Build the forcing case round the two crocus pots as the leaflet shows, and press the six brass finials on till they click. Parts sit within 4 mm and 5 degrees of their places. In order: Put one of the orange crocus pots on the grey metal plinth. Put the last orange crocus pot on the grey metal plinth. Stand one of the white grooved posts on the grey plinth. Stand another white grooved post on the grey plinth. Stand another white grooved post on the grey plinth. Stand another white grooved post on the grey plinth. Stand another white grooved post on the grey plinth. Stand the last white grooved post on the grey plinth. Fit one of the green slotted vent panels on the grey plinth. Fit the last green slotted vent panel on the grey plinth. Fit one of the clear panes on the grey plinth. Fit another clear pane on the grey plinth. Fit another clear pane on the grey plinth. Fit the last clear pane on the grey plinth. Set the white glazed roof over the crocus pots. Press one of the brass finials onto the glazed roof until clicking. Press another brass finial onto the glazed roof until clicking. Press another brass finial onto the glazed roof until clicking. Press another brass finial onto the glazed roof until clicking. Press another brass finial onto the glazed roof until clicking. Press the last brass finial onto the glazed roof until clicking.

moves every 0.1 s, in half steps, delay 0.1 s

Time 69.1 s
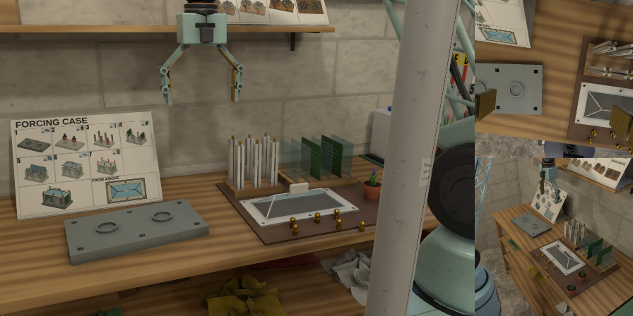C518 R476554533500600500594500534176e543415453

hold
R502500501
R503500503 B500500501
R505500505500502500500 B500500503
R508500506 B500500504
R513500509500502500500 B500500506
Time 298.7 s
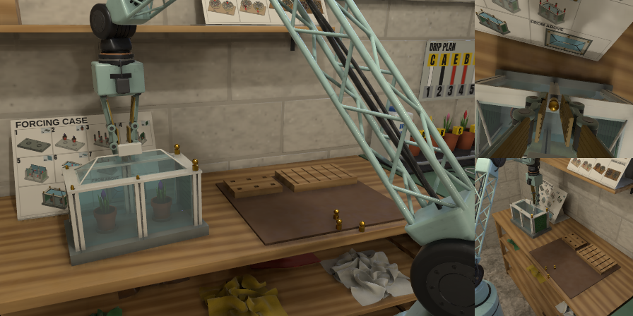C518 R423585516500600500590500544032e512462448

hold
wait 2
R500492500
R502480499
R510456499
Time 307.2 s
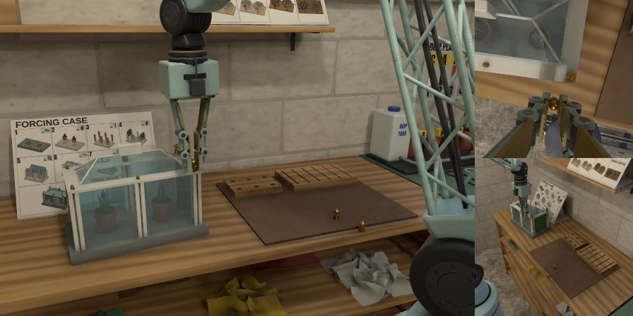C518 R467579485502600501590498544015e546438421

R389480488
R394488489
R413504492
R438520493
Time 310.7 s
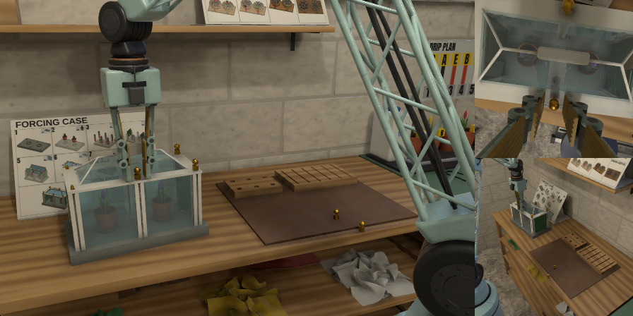C518 R439585482500600500590500544032e528446426

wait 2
R500490500
R502480501
R517464502
R534456503
R564460508498500501500
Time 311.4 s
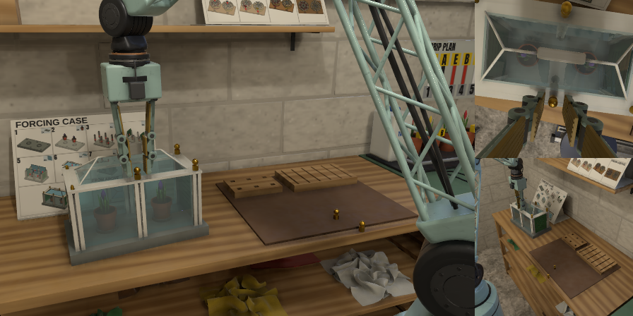C518 R441580482500600500590500544032e533443425

R590474512
R608492517
R614504518
R615514521
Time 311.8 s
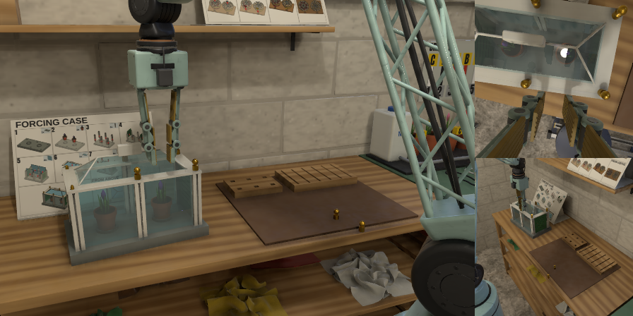C518 R460575484498600499590502544032e548437421

R615518521
R614522524
R612524526
R611524529
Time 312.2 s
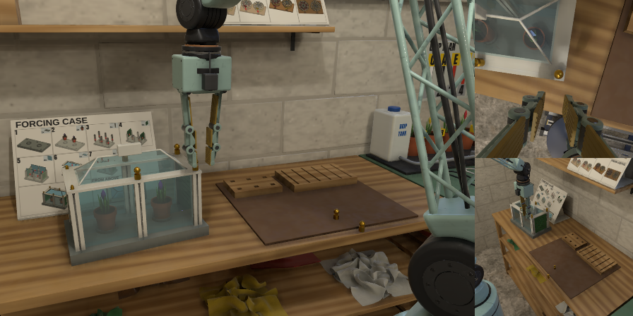C518 R484579489498600499590502544032e560434419

R610526533
R609528537
R610528539
R609530537
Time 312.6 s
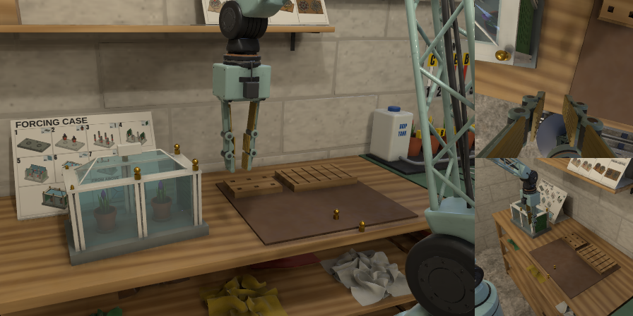C518 R507585496498600498590503544032e568433420

R608532540
R606534540
R608534540
R607534538
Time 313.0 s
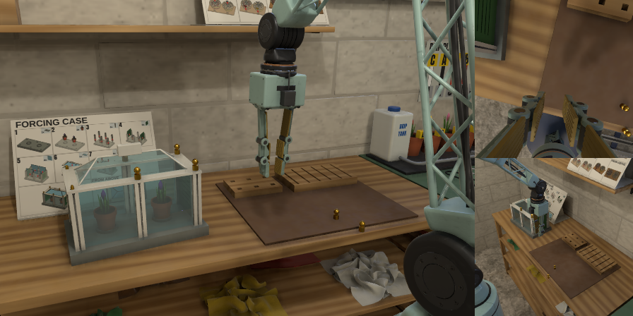C518 R529591504497600498590503544032e574433424

R609536536
R608540534
R606542532
R603548531
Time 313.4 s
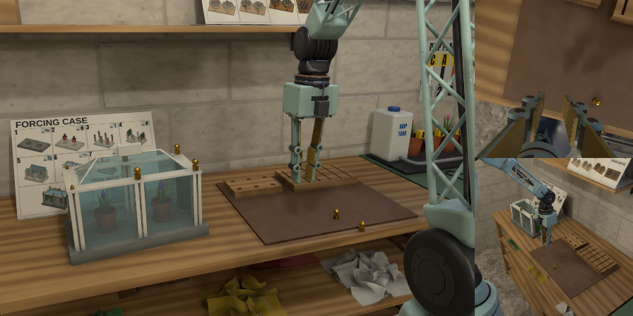C518 R551599511497600498590503544032e579434430

R597556530
R583566526
R564570516
R536560511
